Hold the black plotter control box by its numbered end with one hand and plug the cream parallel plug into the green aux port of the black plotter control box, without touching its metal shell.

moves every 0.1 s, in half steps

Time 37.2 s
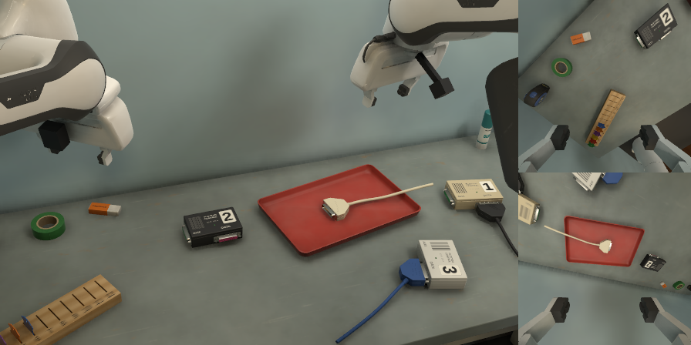C535 R561637504484599502424489436080e631569400 L434647467508599509594496465080e406588345

hold
L500498500
L500492500502500502500
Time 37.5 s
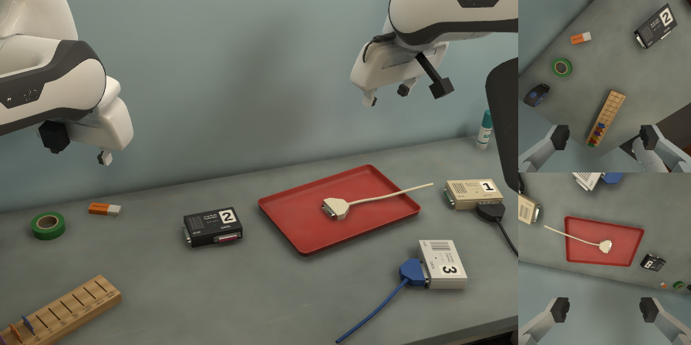C535 R561637504484599502424489436080e631569400 L435647467508599509594496465080e406588345

L498480502504500502500
L498466502506500503500e513488487
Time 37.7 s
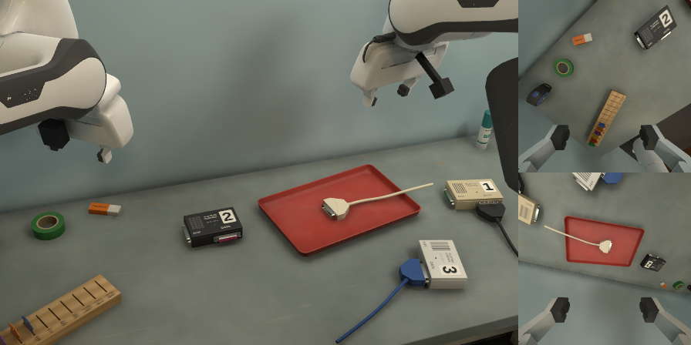C535 R561637504484599502424489436080e631569400 L434645467507599511594497465080e407588344

L498454502511500505500e520480482
L504442502513500507500e524478477
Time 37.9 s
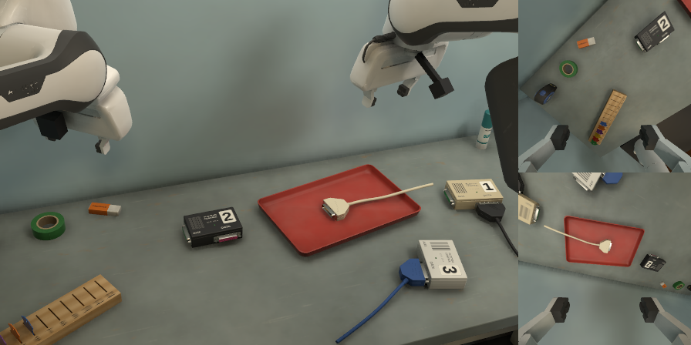C535 R561637504484599502424489436080e631569401 L434640468505599515594500465080e409585342

L504434502513500509500e528476477
L508426501515500510500e533474474
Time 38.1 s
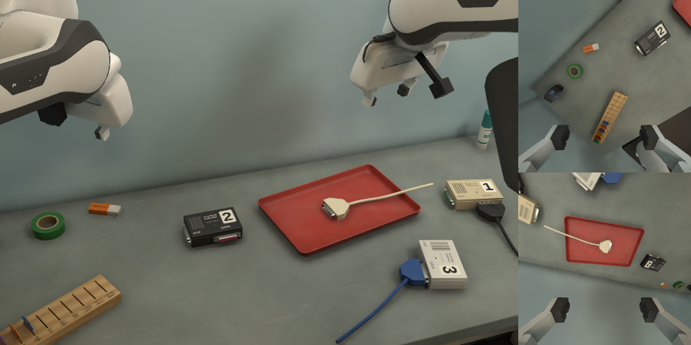C535 R561637504484599502424489436080e631569401 L435633468502598520594505465080e412583339

L516422500515502512500e541472473
L522422502516502514500e550470475
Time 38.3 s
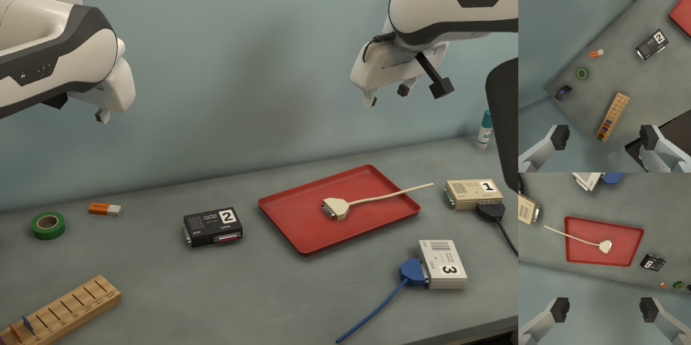C535 R561637503484599502424489436080e631569401 L436624468498596526593512465080e416580336

L532424503516504516500e556470476
L540430502516504518500e560472479
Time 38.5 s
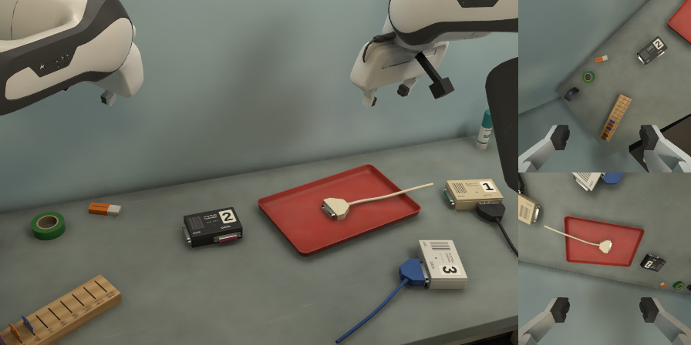C535 R561637504484599502424489436080e631569401 L440615468492594532591520465080e422576333

L551440505514506521500e567474485
L559454508510508521500e572476494
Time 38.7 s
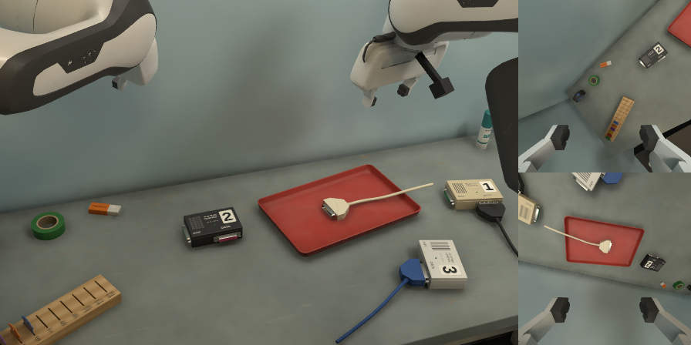C535 R561637504484599502424489436080e631569401 L445608468486591538589529464080e429573331

L568470513508508519500e575480502
L572490518504510520500e576484510
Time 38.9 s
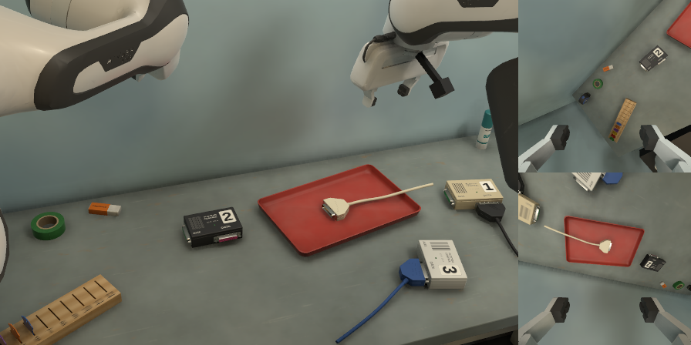C535 R561637504484599502424489436080e631569401 L453604470480589542585536462080e438571331

L579512524502512520500e575488520
L579532528498512518500e569494529
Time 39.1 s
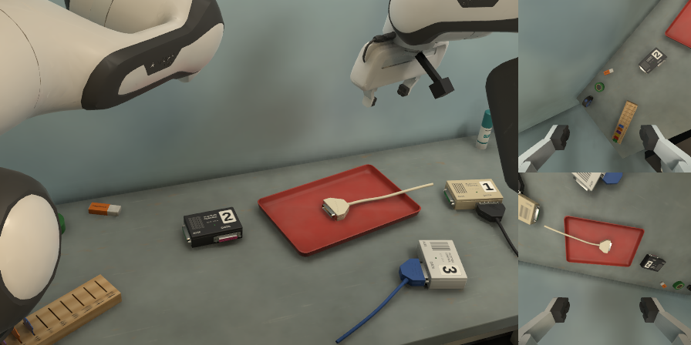C535 R561637504484599502424489436080e631569401 L461605472476587543580543459080e446570334

L578550530496512515500e564498537
L576570534493514513500e557504544
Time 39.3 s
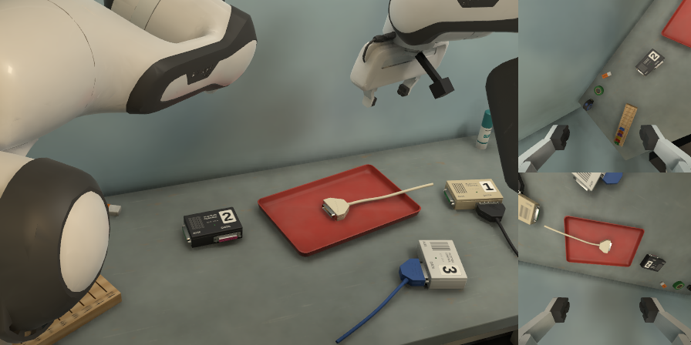C535 R561637504484599502424489436080e631569401 L470610475472586543576547454080e453569338

L572586532489514509500e548508553
L566598531487514505500
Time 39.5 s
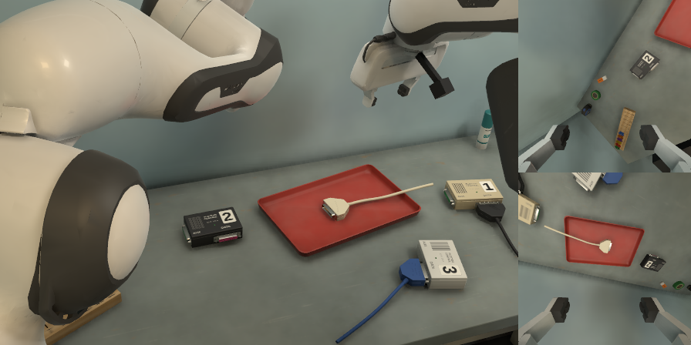C535 R561637504484599502424489436080e631569401 L479620479471587540571548448080e459570344

L561604528486514502500
L559608522485514496500e518518558
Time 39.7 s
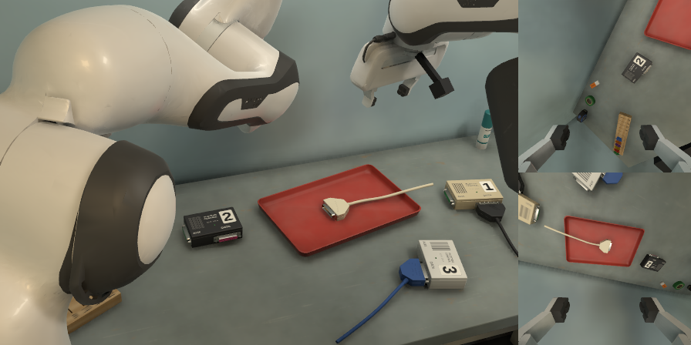C535 R561637504484599502424489436080e631569400 L485632482472589537568545442080e463572350

L554606516485514492500e506520558
L550606513485514488500e497522561
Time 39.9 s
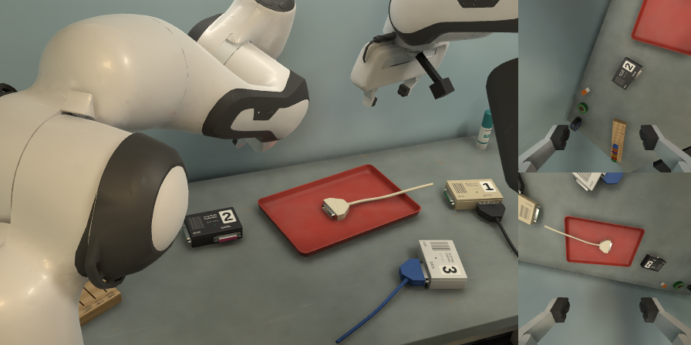C535 R561637503484599502424489436080e631569400 L491643484476592533565540436080e464574357

L547600511484512486500e490524557
L543580505486510483500e483522550
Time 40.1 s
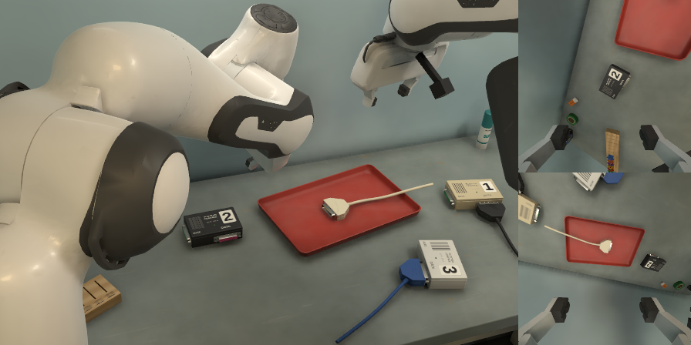C535 R562637504484599502424489436080e631569401 L497655485482595527564532430080e463577364

L540566502488508481500e478522543
L536554502490506479500e474520537
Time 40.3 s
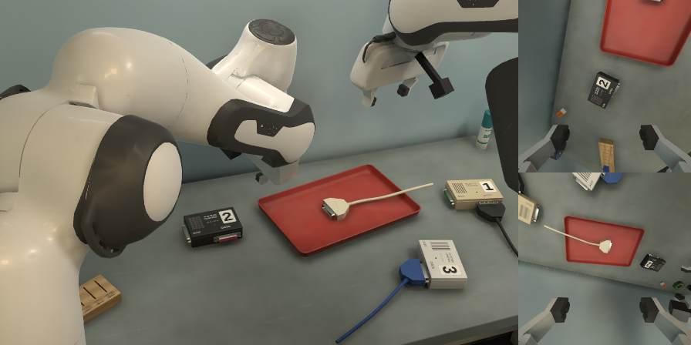C535 R561637504484599502424489436080e631569400 L501663486490597523564524427080e461580369

L534542500492506479500e471518533
L530530501494504479500e471518527
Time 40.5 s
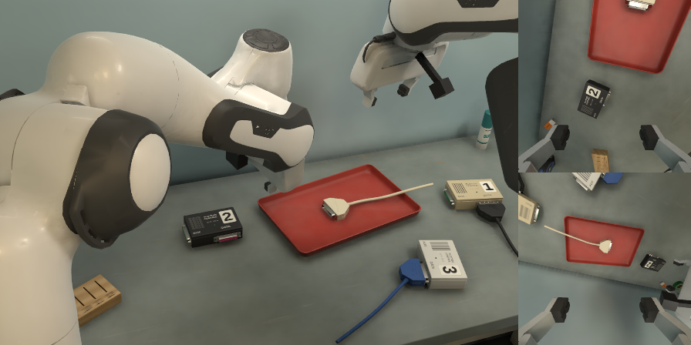C535 R561637504484599502424489436080e631569400 L505668486498598520564516425080e458582373

L528520503496502480500e472516523
L523512504496502482500e474514519
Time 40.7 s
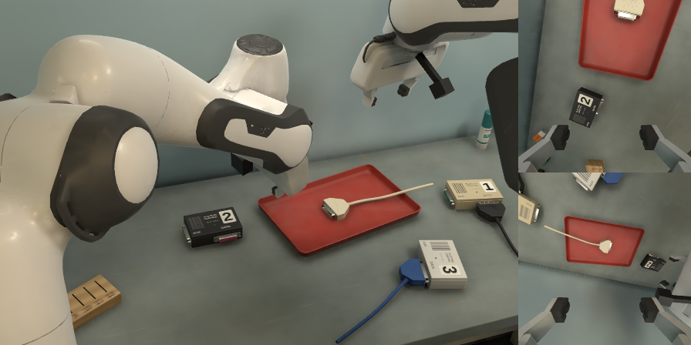C535 R561637504484599502424489436080e631569400 L509670486505598518564510424080e455584376

L518506502496502482500e473512515
L514500502498502484500e477510511
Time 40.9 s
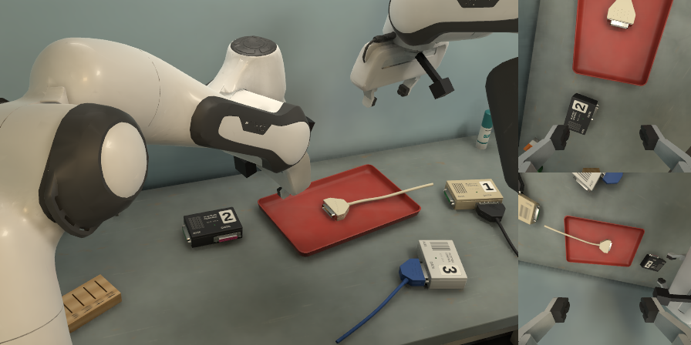C535 R561637504484599502424489436080e631569401 L511671486512598516564505423080e452585377

L510498503499502488500e483508508
L508498501499500492500e487506505
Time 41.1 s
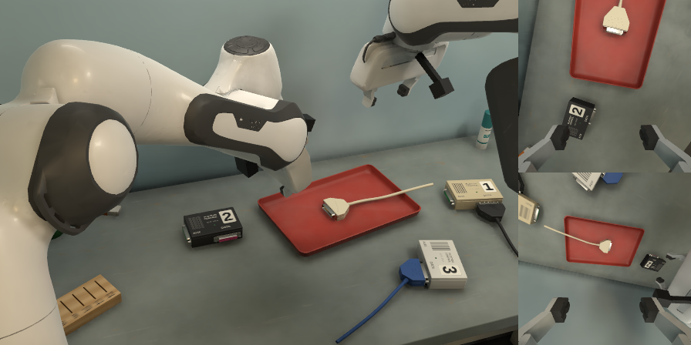C535 R561637504484599502424489436080e631569400 L512671486517597516564502423080e450586378

L504500502500500496500
L502500500500500498500
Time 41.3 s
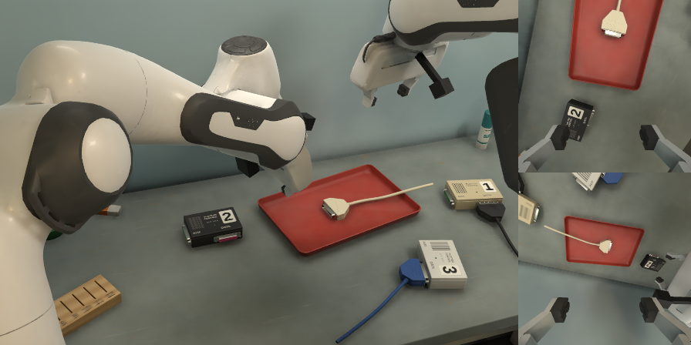C535 R561637503484599502424489436080e631569401 L513671486518597515564500423080e449587379

hold
hold
